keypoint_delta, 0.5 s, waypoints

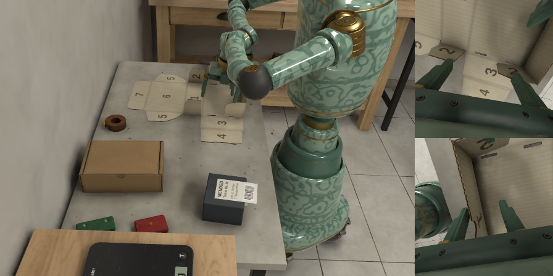R 167 863 1347, 0 96 -26, -100 0 3, 55. L 79 819 1253, -15 99 0, 99 15 -3, 106. Base. Camera 911, 3 63 78, 100 -5 0

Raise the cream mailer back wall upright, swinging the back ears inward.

R487538500499501500499501500 L505509499499503499491497500 B500500500
